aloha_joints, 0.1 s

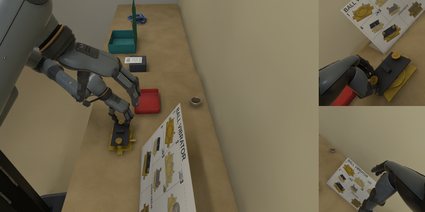R joints 75 73 -30 112 -101 101 -129, 482 -148 474, 0 0 -100, 100 0 0, 96, tips 17 -13 122, 29 106 123, 6 107 125, -18 107 121. L joints 1 49 -37 128 16 -62 37, 461 163 66, 0 0 -100, -95 32 0, 28, tips 17 -23 123, 26 -69 124, 6 -66 123, -14 -42 56. Torso joints 753. Base. Camera 553 -529 778, 9 73 -68, 99 -12 -1
[0.013, 0.863, -0.651, 2.237, 0.282, -1.087, 0.653, 0.29, 0.017, -0.023, 0.123, 0.026, -0.069, 0.124, 0.006, -0.066, 0.123, -0.014, -0.042, 0.056, 1.303, 1.281, -0.530, 1.958, -1.758, 1.757, -2.253, 1.00, 0.017, -0.013, 0.122, 0.029, 0.106, 0.123, 0.006, 0.107, 0.125, -0.018, 0.107, 0.121, 0.753, 0.000, 0.000, 0.000]

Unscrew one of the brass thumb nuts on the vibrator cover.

[0.151, 1.077, -0.684, 2.212, 0.787, -0.856, 0.159, 0.31, 0.017, -0.023, 0.123, 0.025, -0.069, 0.124, 0.006, -0.068, 0.123, -0.013, -0.042, 0.056, 1.301, 1.283, -0.529, 1.957, -1.757, 1.755, -2.256, 1.00, 0.017, -0.013, 0.122, 0.029, 0.106, 0.124, 0.006, 0.107, 0.125, -0.018, 0.107, 0.121, 0.753, 0.000, 0.000, 0.000]
